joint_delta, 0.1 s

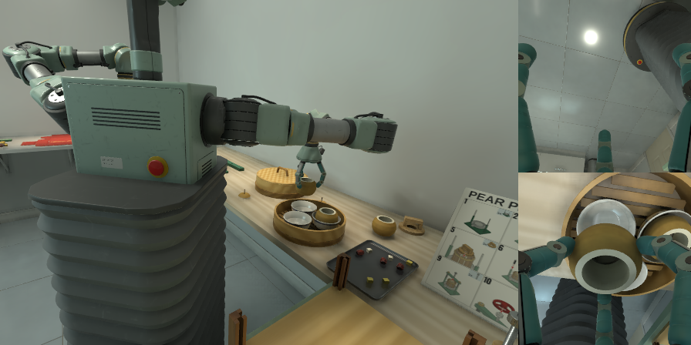R joints 79 72 -80 112 -129 110 -21, 416 -404 161, -1 0 -100, -91 -42 1, 71, tips 0 -42 146, 38 23 146, -38 22 146. L joints 129 60 -106 120 -105 119 -72, 378 298 350, 0 0 -100, 0 -100 0, 142, tips 0 82 147, 71 -41 147, -71 -41 147. Torso joints 416. Base. Camera -533 -336 490, 94 12 -30, 14 -99 5

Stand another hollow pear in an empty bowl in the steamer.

R483500499496499479507485t500517496i476486493m523487493 L502502501502500501501500
